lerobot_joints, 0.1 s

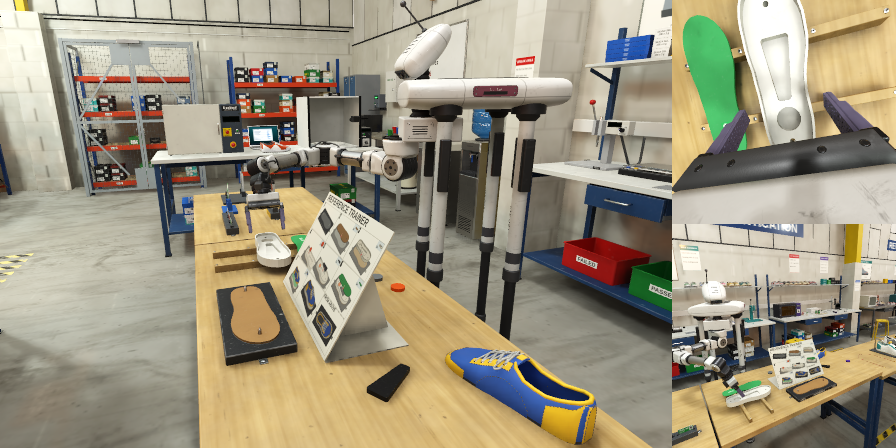R joints 41 93 -91 100 -65 73 -56, 712 176 93, -18 41 -90, 93 38 -1, 104. Torso joints 653. Base. Camera 381 1564 513, 6 -96 -28, -100 -6 -1
{"j1.pos": 40.5, "j2.pos": 93.0, "j3.pos": -91.1, "j4.pos": 99.8, "j5.pos": -65.1, "j6.pos": 73.3, "j7.pos": -56.5, "grip.pos": 94, "t1.pos": 652.7, "forward.pos": 0.0, "left.pos": 0.0, "turn_left.pos": 0.0}

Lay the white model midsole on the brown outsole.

{"j1.pos": 40.4, "j2.pos": 92.8, "j3.pos": -91.6, "j4.pos": 99.9, "j5.pos": -65.5, "j6.pos": 73.0, "j7.pos": -56.3, "grip.pos": 94, "t1.pos": 652.8, "forward.pos": -0.3, "left.pos": 0.1, "turn_left.pos": 0.0}
